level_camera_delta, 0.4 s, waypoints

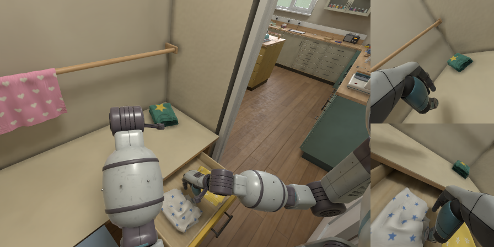R 114 772 473, -1 100 0, -53 0 85, 34, tips 22 20 153, 22 95 155, 8 54 93. L -161 505 563, -13 96 23, 27 26 -93, 20, tips 21 -38 153, 30 -78 154, 5 -79 154. Base. Camera 1526, 7 61 79, 99 -12 0

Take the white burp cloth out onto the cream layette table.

R503502496500497500483t500511500i501489500m500500500 L500500500500500500499t500500500i500500500m500500500
